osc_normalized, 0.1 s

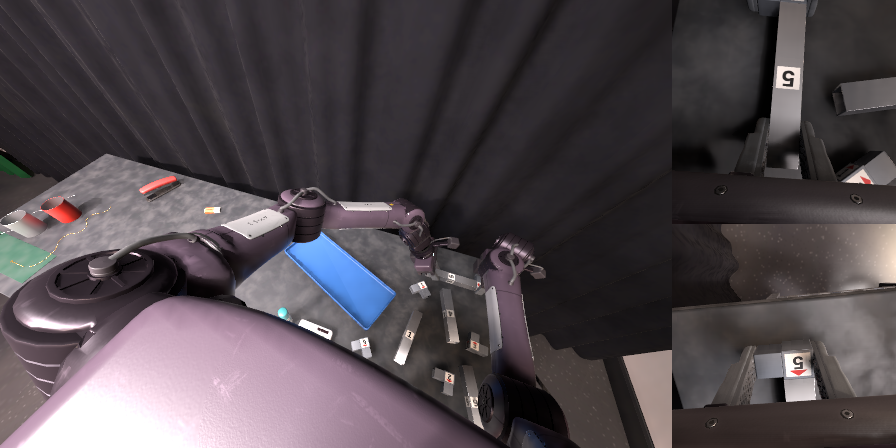R 594 -229 16, 2 -10 -100, -99 -15 0, 47. L 562 -95 19, 8 -55 -83, -99 -15 0, 25. Base. Camera 122 36 707, 53 30 -80, 49 -87 0

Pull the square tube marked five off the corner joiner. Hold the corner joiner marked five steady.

[0.000, 0.000, 0.000, 0.000, 0.000, 0.000, 0.33, 0.000, 0.000, 0.000, 0.000, 0.000, 0.000, 1.00, 0.000, 0.000, 0.000]
